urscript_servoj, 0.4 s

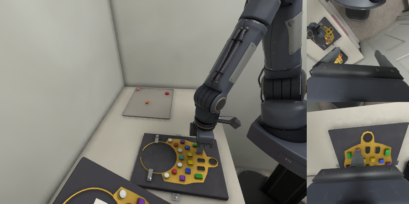R joints -11 25 -32 119 -11 33 41, 373 -302 48, 0 0 -100, 76 65 0, 0. L joints -42 24 5 55 -17 115 42, 376 31 467, 0 0 -100, 0 100 0, 110. Torso joints 506. Base. Camera 722 -117 518, -50 -65 -57, -77 64 -5
servoj([-0.1976, 0.4448, -0.5508, 2.0826, -0.1907, 0.5754, 0.7158]) # right
rq_move(255) # right
servoj([-0.7361, 0.4238, 0.0889, 0.9545, -0.3015, 2.0099, 0.7266]) # left
rq_move(0) # left
set_torso([0.506])
set_base([0.000, 0.000, 0.0000])

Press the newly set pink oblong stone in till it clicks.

servoj([-0.1738, 0.4759, -0.5392, 2.0830, -0.1783, 0.5423, 0.7034]) # right
servoj([-0.7349, 0.4285, 0.0884, 0.9479, -0.3019, 2.0123, 0.7244]) # left
set_base([0.000, 0.000, 0.0003])
